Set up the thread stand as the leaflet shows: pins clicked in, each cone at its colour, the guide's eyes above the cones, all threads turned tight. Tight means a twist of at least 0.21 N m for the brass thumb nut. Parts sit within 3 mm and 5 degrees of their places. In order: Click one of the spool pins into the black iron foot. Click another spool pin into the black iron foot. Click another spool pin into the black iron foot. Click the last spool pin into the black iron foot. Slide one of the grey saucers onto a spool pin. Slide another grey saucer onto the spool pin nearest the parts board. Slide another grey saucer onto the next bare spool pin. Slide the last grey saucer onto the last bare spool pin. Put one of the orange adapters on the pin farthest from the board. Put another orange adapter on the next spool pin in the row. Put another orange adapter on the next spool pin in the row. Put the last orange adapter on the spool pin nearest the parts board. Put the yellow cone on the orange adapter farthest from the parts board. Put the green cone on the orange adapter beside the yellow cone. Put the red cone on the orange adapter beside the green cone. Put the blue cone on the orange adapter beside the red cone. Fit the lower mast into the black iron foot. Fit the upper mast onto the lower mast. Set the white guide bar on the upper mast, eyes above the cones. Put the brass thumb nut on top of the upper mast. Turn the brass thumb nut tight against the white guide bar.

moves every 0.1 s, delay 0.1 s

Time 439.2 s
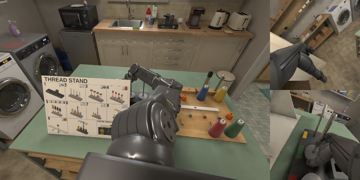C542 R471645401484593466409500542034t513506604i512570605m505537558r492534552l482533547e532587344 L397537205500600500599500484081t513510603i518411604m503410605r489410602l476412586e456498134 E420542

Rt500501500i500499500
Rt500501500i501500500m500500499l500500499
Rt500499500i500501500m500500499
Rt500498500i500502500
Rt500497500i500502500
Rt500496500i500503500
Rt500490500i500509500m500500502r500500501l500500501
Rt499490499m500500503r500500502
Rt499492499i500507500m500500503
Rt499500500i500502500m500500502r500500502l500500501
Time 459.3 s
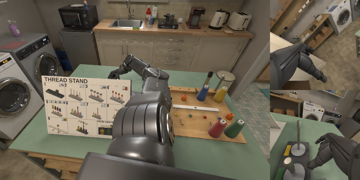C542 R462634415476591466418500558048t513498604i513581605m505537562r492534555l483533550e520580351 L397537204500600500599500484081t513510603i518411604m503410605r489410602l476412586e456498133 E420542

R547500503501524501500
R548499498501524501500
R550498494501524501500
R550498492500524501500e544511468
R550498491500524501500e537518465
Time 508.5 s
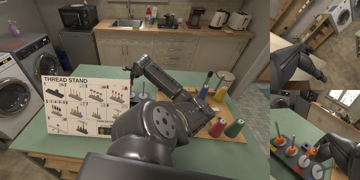C542 R492617398473596500497500600013t512521605i513557606m506536561r492534555l483533549e555594322 L397536205500600500599500484081t513510603i518411604m503410605r489410602l476412586e456498134 E420542

R499534499
R499534500
R499534499e497508494
R500530499
R500524499
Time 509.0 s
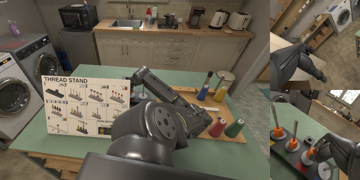C542 R491632398473596500497500600013t512521605i513557606m506536561r492534555l483533549e554599319 L397536205500600500599500484081t513510603i518411604m503410605r489410602l476412586e456498134 E420542

R501516499
R501509499
R501503499
hold
hold
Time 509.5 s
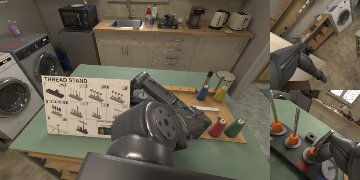C542 R491638398473596500497500600013t512521605i513557606m506536561r492534555l483533549e553601317 L397536205500600500599500484081t513510603i518411604m503410605r489410602l476412586e456498134 E420542

Rt500501500i500499500
Rt500499500i500499500
Ri500501500
Rt500498500i500502500
Rt500497500i500503500
Rt500497500i500503500
Rt500494500i500507500
Ri500505500r500500501
Rm500500501
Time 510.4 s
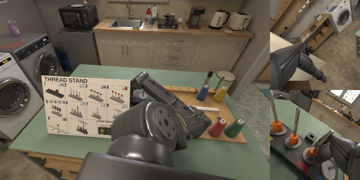C542 R491638398473596500497500600020t512517605i513562606m506537561r492534555l483533549e553601317 L397536205500600500599500484081t513510603i518411604m503410605r489410602l476412586e456498134 E420542

hold
Ri500500499l500500501
hold
R500498499t501500500
R500497499
R501493499
R501488499
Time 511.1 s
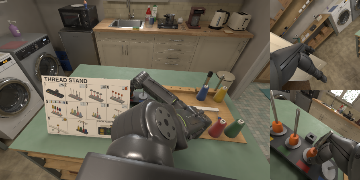C542 R491637398473596500497499600025t513513605i513565605m506536562r492533556l482533550e553601318 L397536205500600500599500484081t513510603i518411604m503410605r489410602l476412586e456498134 E420542

R502478499
R503467499
R505459499
R506453499
R505452499
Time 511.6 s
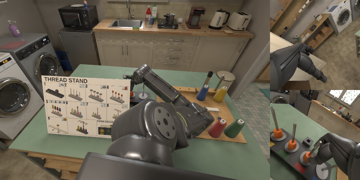C542 R492626398473596500497499600025t513513605i513565605m506537562r492534556l482533550e555598319 L397536205500600500599500484081t513510603i518411604m503410605r489410602l476412586e456498134 E420542

R505452499
R505459499e504484510
R503469499
R502481499
R501490499
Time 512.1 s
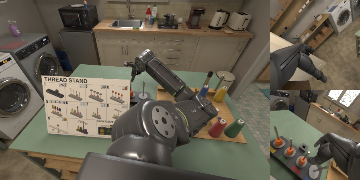C542 R494609398473596500497499600025t513513605i513565605m506537562r492534556l482533550e556592323 L397536205500600500599500484081t513510603i518411604m503410605r489410602l476412586e456498134 E420542

hold
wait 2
R501499499
R501495499e500495500 L501496499e500496500
R501488499e500488500 L501489499e500489500
R500480499e500480500 L500480499e500480500
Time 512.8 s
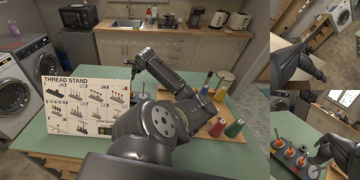C542 R494607398473596500497500600025t513513605i513565605m506537562r492534556l482533550e557591324 L397536205500600500599500484081t513510603i518411604m503410605r489410602l476412586e456498134 E420542

R500472499e500474501 L500472498e500475500
R500467499e500471502 L501467498e501472501
R501468499e500472502 L501469498e501472501
R501470499e500473501 L501470499e501473501
R501472499e500474500 L500473499e500474500
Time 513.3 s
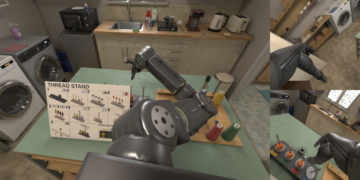C542 R494606398473596500497500600025t513513605i513565605m506537562r492534556l482533550e557590324 L397535205500600500599500484081t513510603i518411604m503410605r489410602l476412586e456498134 E420542

R501474499e500474500 L500474499e500474500
R500474499e500475500 L501475498e500474500
R500475499e500475500 L501475498e500474499
R500474498e500474500 L501475498e500474499
R501477498e500475498 L501478498e499475499
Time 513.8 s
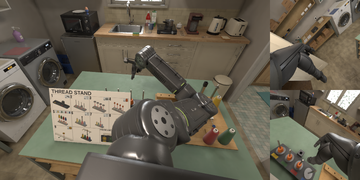C542 R494606399473596500497500600025t513513605i513565605m506537562r492534556l482533550e556590324 L397535205500600500599500484081t513510603i518411604m503410605r489410602l476412586e456498134 E420542

R501484498e500481498 L501485499e499481499
R501492499
L500498499
hold
hold
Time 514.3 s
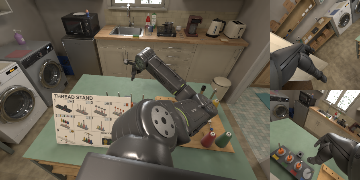C542 R494607398473596500497500600025t513513605i513565605m506537562r492534556l482533550e557590324 L397537205500600500599500484081t513510603i518411604m503410605r489410602l476412586e456498134 E420542

hold
hold
B498501495
B494503481
B488505463
B483507449
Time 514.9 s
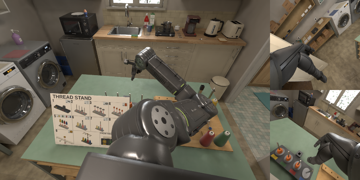C542 R494607398473596500497500600025t513513605i513565605m506537562r492534556l482533550e557590323 L397537205500600500599500484081t513510603i518411604m503410605r489410602l476412586e457498134 E420542

B481508443
B482508447
B486506459
B492504478
R495500499500500499500
